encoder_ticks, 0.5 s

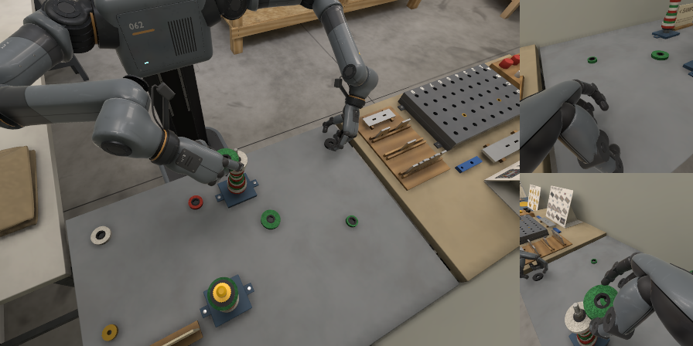R joints 75 63 -56 109 101 -54 45, 571 -9 1062, -32 48 -82, 88 47 -6, 36, tips 16 11 123, 27 82 125, 6 44 65, -13 42 57. L joints 5 90 -18 100 122 -45 -6, 509 397 841, -16 -49 -86, -98 19 8, 36, tips 17 -10 114, 27 -82 115, 6 -44 75, -13 -40 67. Torso joints 587. Camera 873 -102 1555, -42 27 -87, 45 89 6
2901,2770,1408,3283,3201,1435,2557,36,16,11,123,27,82,125,6,44,65,-13,42,57,2100,3072,1841,3185,3437,1538,1982,36,17,-10,114,27,-82,115,6,-44,75,-13,-40,67,587

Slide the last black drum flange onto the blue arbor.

2908,2774,1395,3285,3206,1444,2555,21,18,17,124,26,74,125,6,44,65,-13,43,57,2070,3082,1849,3168,3461,1556,1964,36,17,-10,114,27,-82,115,6,-44,75,-13,-40,67,589
